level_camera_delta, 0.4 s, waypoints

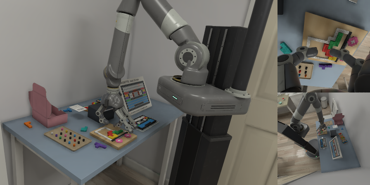R -83 470 924, 4 100 -3, 93 -5 -36, 29, tips 0 -27 158, 30 125 157, 0 25 160, -30 125 157. Base. Camera 527, 4 29 96, 99 -13 0

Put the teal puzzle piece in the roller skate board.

R414498512487447497501t500500500i500499500m500500500r500499500 B500500500
